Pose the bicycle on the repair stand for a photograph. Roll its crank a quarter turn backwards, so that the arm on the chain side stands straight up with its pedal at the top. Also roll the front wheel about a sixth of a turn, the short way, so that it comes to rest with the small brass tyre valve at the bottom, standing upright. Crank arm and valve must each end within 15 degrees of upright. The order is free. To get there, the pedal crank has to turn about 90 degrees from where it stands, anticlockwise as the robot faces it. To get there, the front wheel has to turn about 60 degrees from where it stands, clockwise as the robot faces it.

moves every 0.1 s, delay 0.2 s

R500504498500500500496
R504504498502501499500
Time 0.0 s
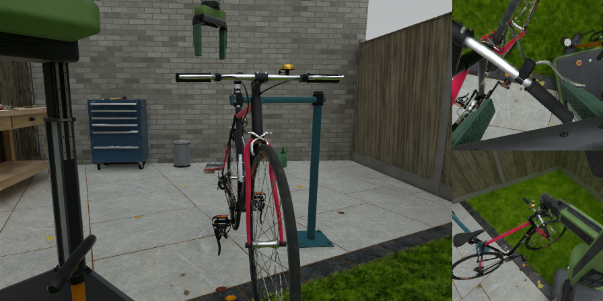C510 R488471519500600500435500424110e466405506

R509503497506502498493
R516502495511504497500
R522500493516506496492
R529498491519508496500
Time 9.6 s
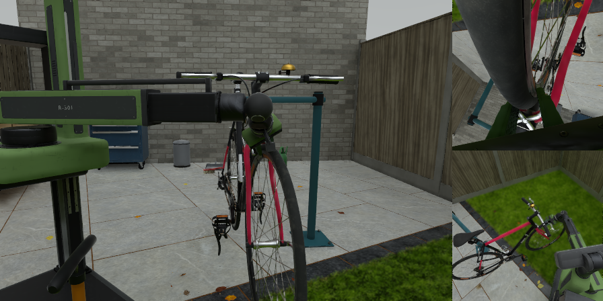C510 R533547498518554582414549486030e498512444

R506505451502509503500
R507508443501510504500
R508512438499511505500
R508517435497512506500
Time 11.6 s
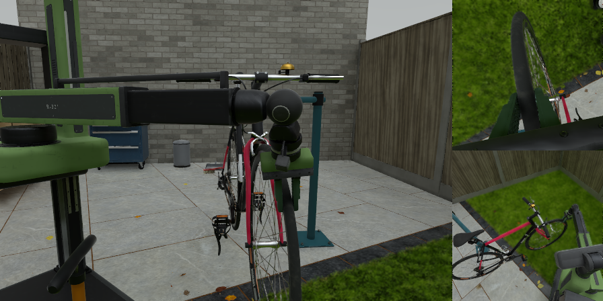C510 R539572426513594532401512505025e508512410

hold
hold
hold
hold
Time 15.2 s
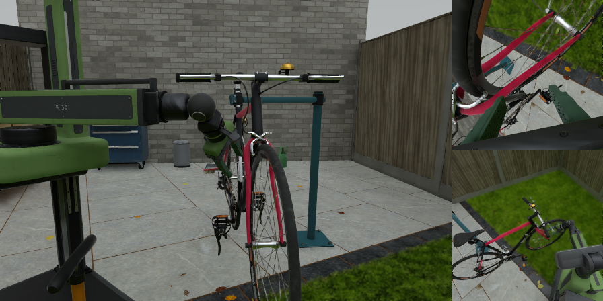C510 R507557493532570564459571443071e462512451

R489501575501483494500
R490502575500485494500
R491502575500487493500
R491503575499489493500
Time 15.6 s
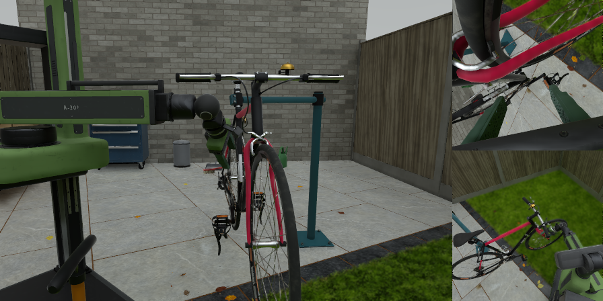C510 R503556517523568569475573437071e464512468

R490504575499491492500
R489505575499493492500
R488505574498495491500
R487504573498496491500
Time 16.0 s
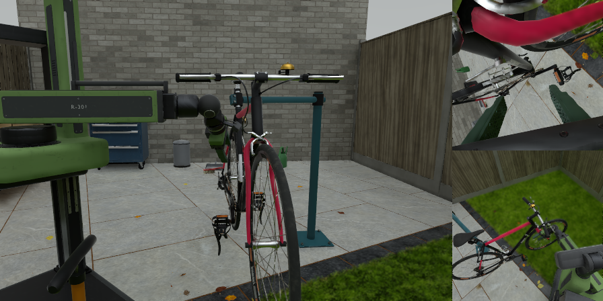C510 R501556541521568570488573433071e463512487

R487504573498497491500
R487503571497497491500
R487503568497498492500
R488503560497499493500
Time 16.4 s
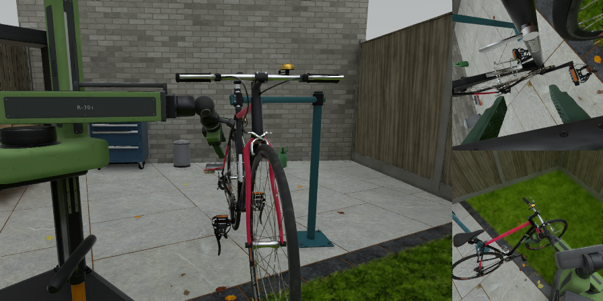C510 R497557565524568569498572430071e458512507

R490502549498499494500
R493501534
R496501519
R499501508500500499500
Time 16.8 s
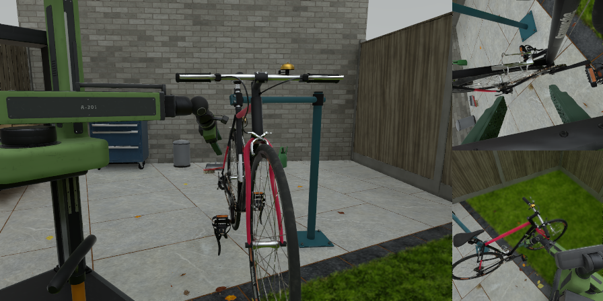C510 R493557582528568567504569428071e454512522

hold
hold
hold
hold
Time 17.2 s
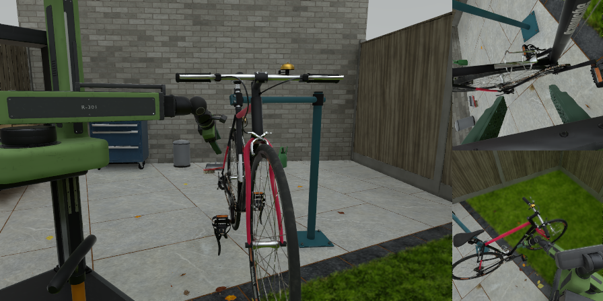C510 R493557584529568567505569428071e453512524

hold
hold
R501502497
hold
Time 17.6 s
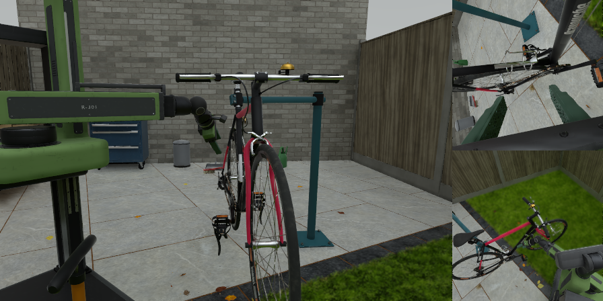C510 R493557584529568568505569428071e453512524

hold
hold
hold
R500503499
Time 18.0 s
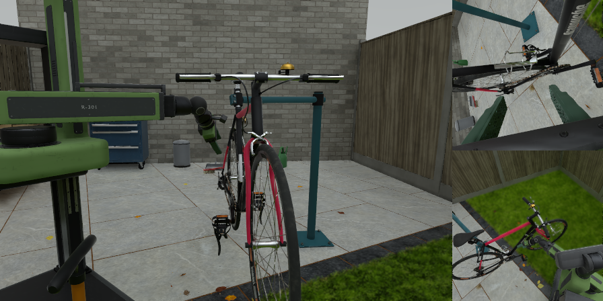C510 R493557584529568568505569428071e453512524

R500505499
R500509499e496506510
R500514498e496511510
R500519498e496516509
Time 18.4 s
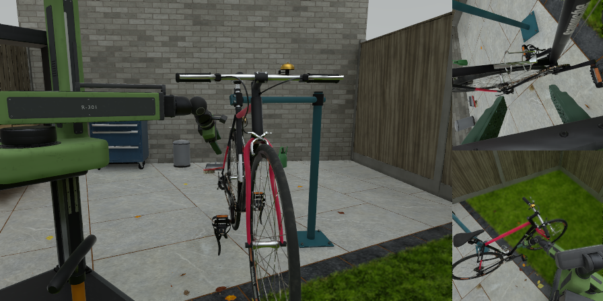C510 R493558584529568567505569428071e453513524

R501524499e497521510
R501529499e497525510
R501533499e497529511
R500537499e498530512
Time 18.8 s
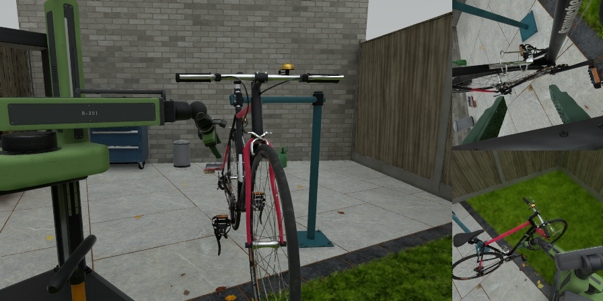C510 R493564584529568567505569428071e453519524

R500540499e498531512
R500540499e498531512
R500537498e497531510
R500537498e497531509
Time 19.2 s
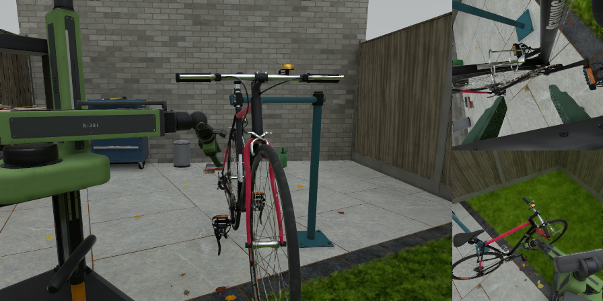C510 R493573584528569566505568427071e453526524

R501536498502500499500e497531509
R501536499e497531509
R501536499e497531509
R500536499e497531509
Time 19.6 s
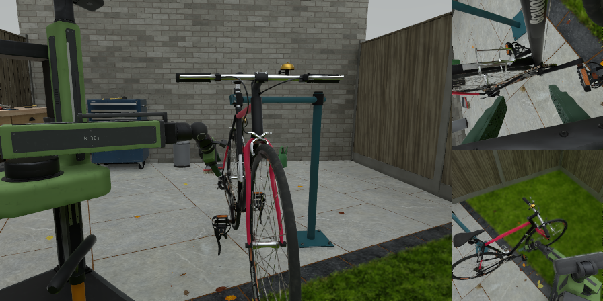C510 R493584584528570566505568427071e454536525

R500536499e497531509
R500536499e497531509
R500537499e497531509
R500537499e498531509
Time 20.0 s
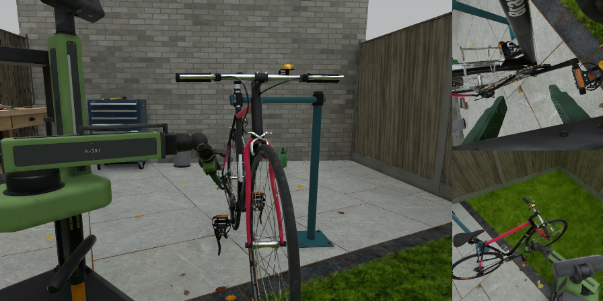C510 R493595584528570566505568427071e453549525

R500537499e498531508
R500535499e497531507
R501536498e498531508
R501536498e498531508
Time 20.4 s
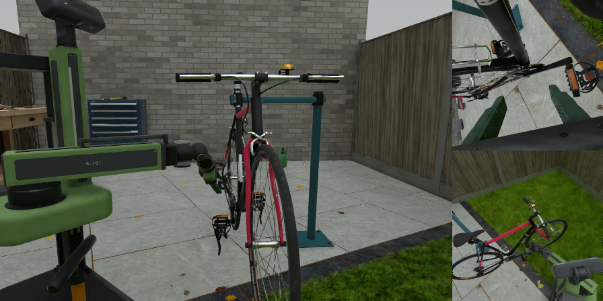C510 R493604584528570566505568426071e453556525

R501536499e498531508
R500535499e497531507
R500536499e497531508
R500536499e497531507
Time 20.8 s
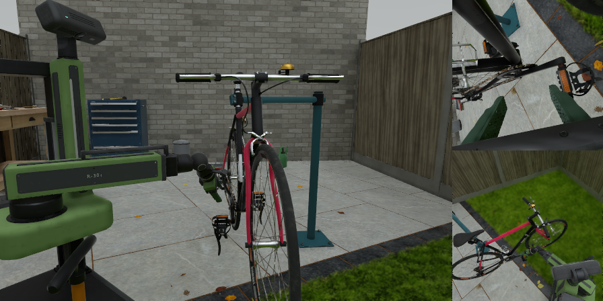C510 R493614584528570566505568427071e454566525

R500535499e498531507
R500536499e498531507
R500536499e498531508
R500536499e498531507
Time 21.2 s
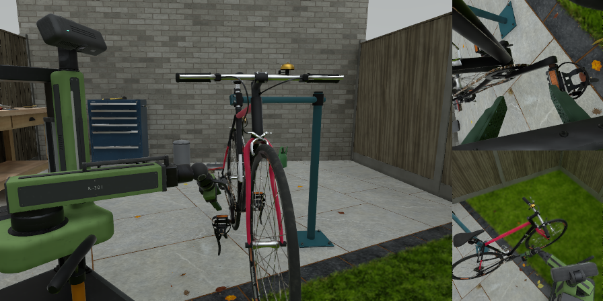C510 R493624584528569566505568427071e453576525

R500535499e498531507
R500533499e497531506
R500529499e496531504
R500525499e497525504
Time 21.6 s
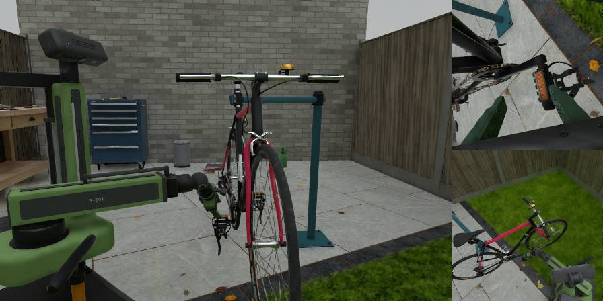C510 R493635584529569566505568427071e453589525

R500519499e497518505
R501512499e498511506
R501507499
hold
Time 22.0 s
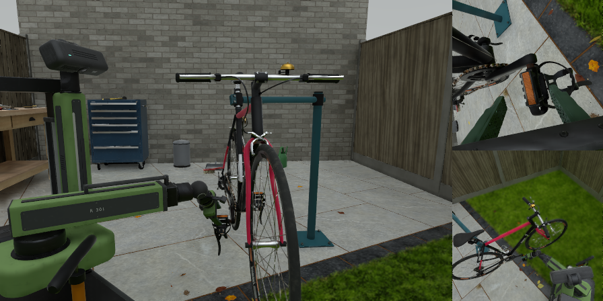C510 R493641584529568567505569428071e453596525

hold
R504509503495500500493
R508516507490500499481
R511524510485500498500
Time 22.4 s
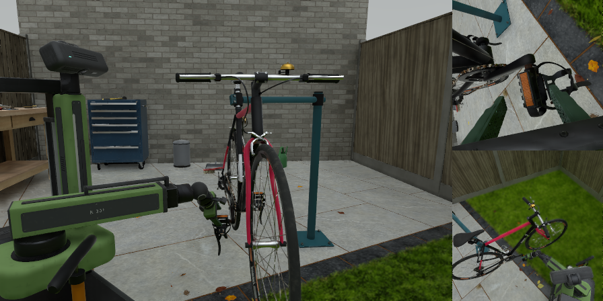C510 R494642584529569566505568427067e453596525

R512527510481500498494
R510526509481500498500
R508521506483500499500
R504514503489500499500
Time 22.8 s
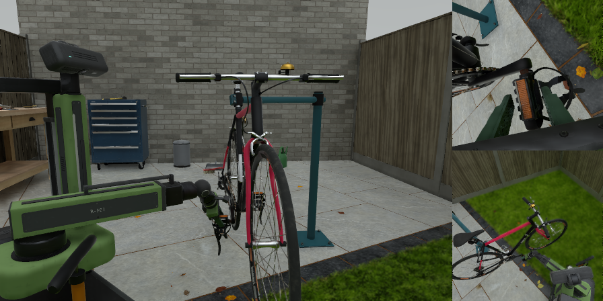C510 R497649587530579553506554416046e457596536

R502508501
hold
R501502500499500500460
R500502500500500500460
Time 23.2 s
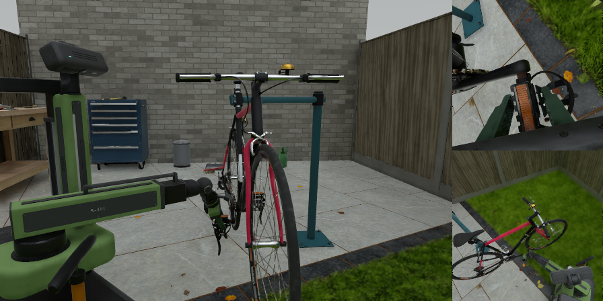C510 R498652588530584545507545411046e458596542

R500502500500500500460
R500501499500500500471
hold
hold
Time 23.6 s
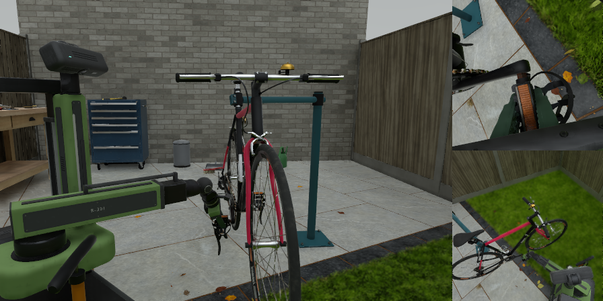C510 R498652588530584545507545411023e458596542

R500501499501500500500
R500498500504500500500
R500493500508500501500
R500487502513500501500
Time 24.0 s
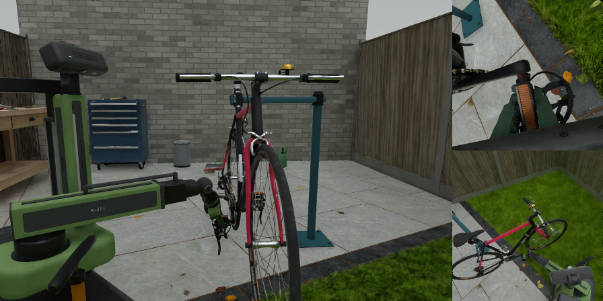C510 R498652588530584546507546411023e458596541

R500481503517500502500
R500475505520500502500
R500469507522501502500
R500465510524501502500
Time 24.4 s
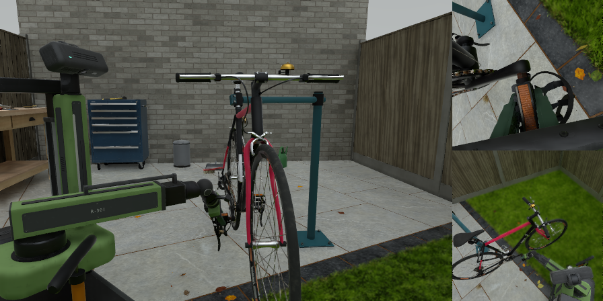C510 R498648589529577557506558419024e458596537

R500461513525501502500
R499459517526501502500
R499457522526501502500
R499454528526501502500
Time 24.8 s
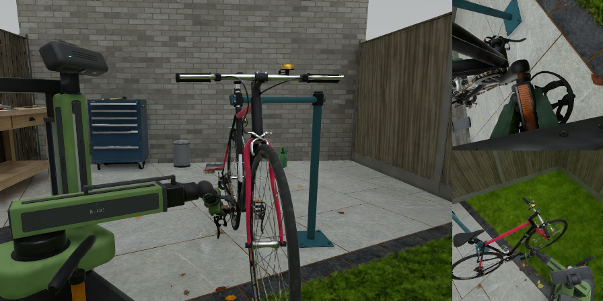C510 R498636593527561575505577436023e458596529

R498453534525501502500
R497454541523501502500
R497458547521501502500
R497463551518501502500
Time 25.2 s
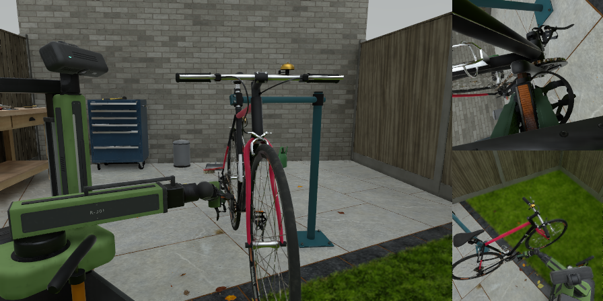C510 R497620603526536590503593462023e458596529

R497470553515501502500
R497478552512501501500
R497485549509501501500
R498491541
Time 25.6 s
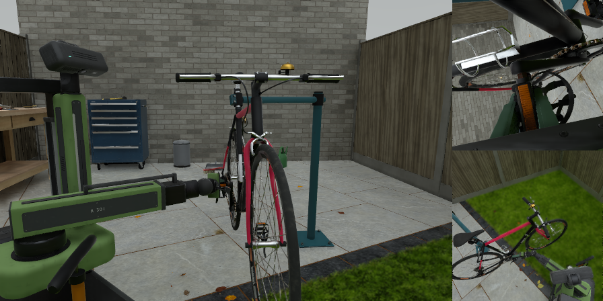C510 R496609619526520594502598479023e458596540

R498495531
R500497519
R500498510
R501499504
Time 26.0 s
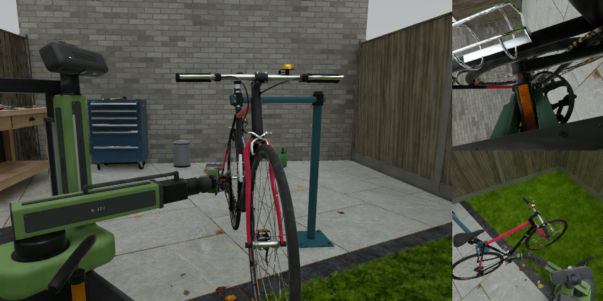C510 R495607630527516595501599483023e458597548

hold
hold
hold
hold
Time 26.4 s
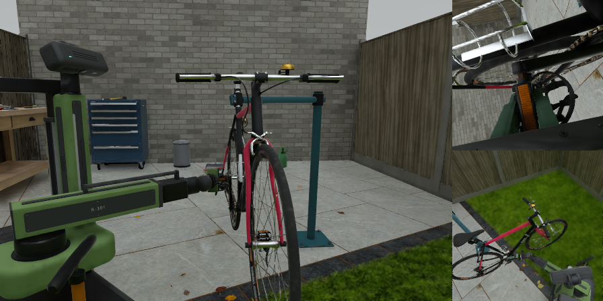C510 R495607632527516595501599483023e458596550

R501499499501500501529
hold
hold
hold
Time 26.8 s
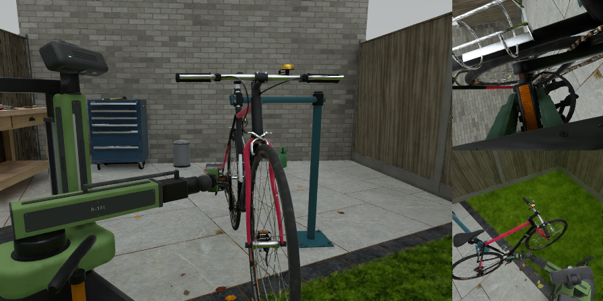C510 R495606631527516595501599483037e458596550

R499501497500499500506
R494500490501498499500
R487498482501496499513
R477498475502493500500
